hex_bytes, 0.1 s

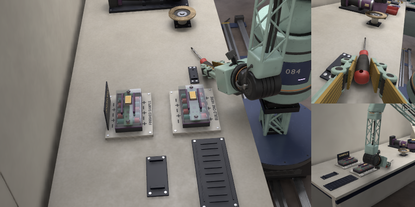R 143 905 1160, -32 46 83, 94 0 35, 33. Camera 933, -4 68 73, 100 6 0

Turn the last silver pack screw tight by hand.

800800800800800800BE5
